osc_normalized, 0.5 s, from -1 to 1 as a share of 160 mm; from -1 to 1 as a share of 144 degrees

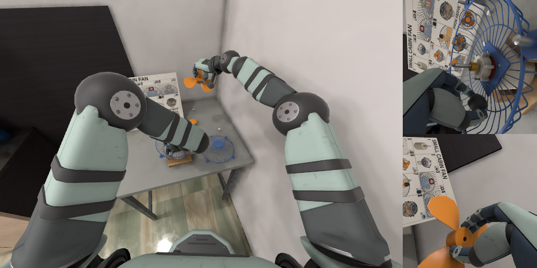R 745 23 325, 47 16 -86, 52 74 43, 28, tips 14 17 105, 20 57 105, 6 59 105, -9 36 47. L 476 157 111, -15 41 -90, -91 -41 -4, 12, tips 13 -22 104, 13 -57 105, 6 -37 56, -8 -34 50. Base. Camera 134 1 619, 66 1 -75, 2 -100 0

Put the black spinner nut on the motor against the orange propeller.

[-0.001, -0.003, 0.001, 0.001, -0.001, 0.000, 0.68, 0.000, 0.000, 0.000, 0.000, 0.000, 0.000, 0.000, 0.000, 0.000, 0.000, 0.000, 0.000, 0.005, 0.079, 0.337, -0.072, -0.033, 0.003, 1.00, 0.000, 0.000, 0.000, 0.000, 0.000, 0.000, 0.000, -0.007, -0.024, 0.000, -0.006, -0.017, 0.000, 0.000, 0.000]
